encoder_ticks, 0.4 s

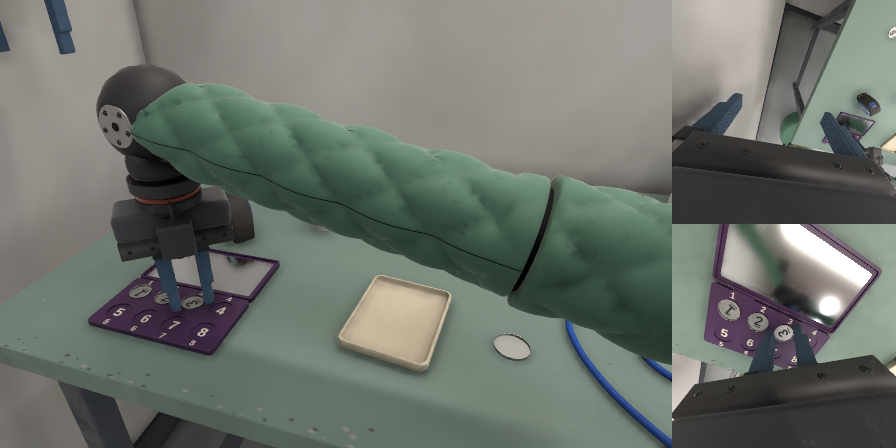R joints 50 24 -76 113 55 -100 46, 584 58 820, 0 0 -100, 58 -81 0, 25. L joints 120 -24 133 100 64 59 122, 792 399 1059, 0 0 -100, 0 -100 0, 110. Torso joints 738. Camera 245 -208 1131, 84 23 -49, 25 -97 -1
2622,2317,1185,3330,2672,913,2567,25,3414,1775,3563,3185,2782,2715,3434,110,738

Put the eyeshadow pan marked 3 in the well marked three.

2621,2317,1185,3330,2672,913,2567,40,3414,1775,3563,3185,2782,2715,3434,110,738
